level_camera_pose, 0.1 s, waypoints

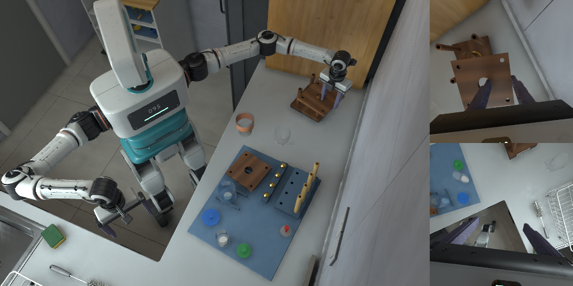R -391 1102 404, 0 100 0, -84 0 -55, 128. L 400 1255 993, 2 100 2, 69 0 -72, 56. Base. Camera 2198, -8 84 54, 100 10 0
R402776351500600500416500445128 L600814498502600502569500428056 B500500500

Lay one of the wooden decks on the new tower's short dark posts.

L609814514502600503575500434046
